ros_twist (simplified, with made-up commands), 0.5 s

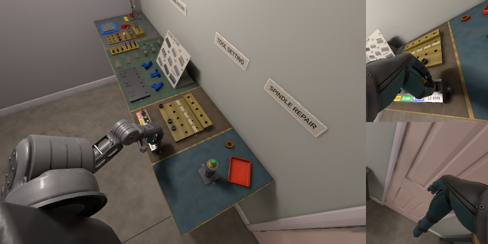R 344 -401 485, 0 0 -100, 100 0 0, 96, tips 15 -12 123, 21 106 124, 4 106 125, -13 107 122. L 247 459 67, 0 0 -100, -92 -40 0, 19, tips 14 -29 124, 24 -63 126, 6 -62 125, -10 -40 62. Base. Head 63 56. Camera 192 63 782, 25 50 -83, 89 -45 0

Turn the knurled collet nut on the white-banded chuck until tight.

right_twist: {linear: {x: 0.000, y: 0.000, z: 0.000}, angular: {x: 0.00, y: 0.00, z: 0.00}}
right_gripper: {position: 0.096}
right_thumb: {thumb_x: 0.000, thumb_y: 0.000, thumb_z: 0.000}
right_index: {index_x: 0.000, index_y: 0.000, index_z: 0.000}
right_middle: {middle_x: 0.000, middle_y: 0.000, middle_z: 0.000}
right_ring: {ring_x: 0.000, ring_y: 0.000, ring_z: 0.000}
left_twist: {linear: {x: 0.002, y: -0.003, z: -0.001}, angular: {x: 0.00, y: 0.00, z: -1.97}}
left_gripper: {position: 0.003}
left_thumb: {thumb_x: -0.001, thumb_y: -0.004, thumb_z: -0.002}
left_index: {index_x: 0.000, index_y: 0.002, index_z: -0.002}
left_middle: {middle_x: 0.000, middle_y: 0.002, middle_z: -0.002}
left_ring: {ring_x: 0.000, ring_y: -0.002, ring_z: -0.005}
cmd_vel: {linear: {x: 0.000, y: 0.000}, angular: {z: 0.000}}
head: {pan: 0.00, tilt: 0.00}
